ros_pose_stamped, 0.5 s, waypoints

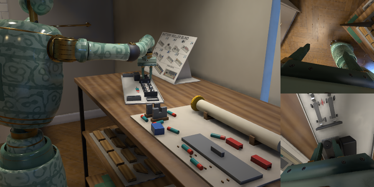R 665 -284 30, 0 0 -100, -63 77 0, 33. L 361 381 128, 0 0 -100, 0 -100 0, 110. Base. Camera -699 -1231 442, 77 56 -30, 59 -81 -1
right_pose: {position: {x: 0.6646, y: -0.2841, z: 0.0296}, orientation: {x: -0.337, y: 0.942, z: -0.001, w: 0.002}}
right_gripper: {position: 0.0328}
left_pose: {position: {x: 0.3610, y: 0.3814, z: 0.1281}, orientation: {x: -1.000, y: 0.000, z: 0.000, w: 0.000}}
left_gripper: {position: 0.1100}
base: {forward: 0.0000, left: 0.0000, turn_left: 0.000}

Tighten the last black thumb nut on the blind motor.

right_pose: {position: {x: 0.6632, y: -0.2837, z: 0.0300}, orientation: {x: -0.792, y: 0.610, z: 0.001, w: 0.000}}
left_pose: {position: {x: 0.3607, y: 0.3812, z: 0.1284}, orientation: {x: -1.000, y: 0.000, z: 0.000, w: 0.000}}
base: {forward: 0.0002, left: 0.0003, turn_left: 0.000}
